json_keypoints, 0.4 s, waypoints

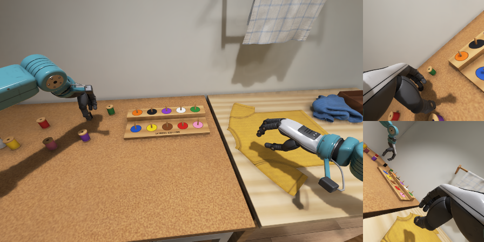R 546 -260 896, 49 33 -81, 67 46 58, 24, tips 15 27 124, 21 66 125, 4 66 125. L 680 338 901, 0 1 -100, -98 -17 0, 49, tips 15 -14 124, 21 -79 125, 4 -79 126. Base. Head 0 40. Camera 202 0 1260, 76 0 -65, 0 -100 0
{"right": {"points": [487.5, -299.0, 993.4, 531.0, -270.0, 883.2, 560.5, -249.8, 908.9], "thumb": [14.9, 27.3, 124.2], "index": [21.1, 66.3, 125.4], "middle": [4.0, 66.4, 125.4]}, "left": {"points": [680.3, 336.8, 1021.3, 645.9, 331.5, 901.3, 714.2, 343.5, 901.3], "thumb": [14.8, -14.5, 124.4], "index": [20.8, -78.8, 125.4], "middle": [3.8, -78.9, 125.7]}, "base": [0.0, 0.0, 0.000], "head": [0.000, 0.700]}

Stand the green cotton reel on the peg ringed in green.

{"right": {"points": [486.6, -298.8, 994.0, 530.2, -269.8, 883.8, 559.8, -249.6, 909.6], "thumb": [14.7, 26.6, 124.4], "index": [20.9, 66.7, 125.0], "middle": [4.0, 66.3, 125.4]}, "left": {"points": [679.4, 337.2, 1021.8, 645.0, 331.8, 901.8, 713.6, 343.9, 901.8], "thumb": [14.9, -14.4, 124.4], "index": [20.7, -78.9, 125.3], "middle": [3.8, -79.0, 125.6]}, "base": [68.0, -6.9, -0.012]}
